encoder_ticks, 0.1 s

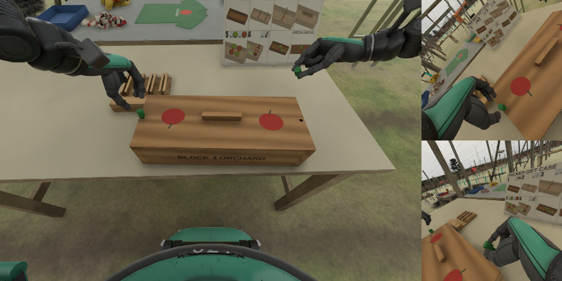R joints 64 63 -51 79 131 -64 -5, 553 -252 183, -27 75 -60, 93 36 3, 6, tips 15 31 125, 16 59 126, 6 45 64, -10 42 58, -22 41 52. L joints 93 77 -78 132 73 -66 38, 444 196 175, -1 0 -100, -94 35 0, 31, tips 15 -24 124, 24 -70 125, 7 -69 125, -10 -40 66, -21 -39 59. Torso joints 235. Base. Head 0 49. Camera 134 0 453, 55 0 -83, 0 -100 0
2774,2770,1472,2947,3535,1318,1994,6,15,31,125,16,59,126,6,45,64,-10,42,58,-22,41,52,3111,2921,1161,3551,2875,1292,2486,31,15,-24,124,24,-70,125,7,-69,125,-10,-40,66,-21,-39,59,235,0,0,2048,2048,2601

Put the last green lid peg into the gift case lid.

2683,2843,1500,3010,3661,1376,1975,0,16,40,122,17,50,123,6,45,64,-11,42,57,-21,41,52,3113,2921,1163,3552,2877,1289,2486,31,15,-24,124,24,-70,125,7,-69,125,-10,-40,65,-21,-39,59,233,0,0,2048,2047,2601
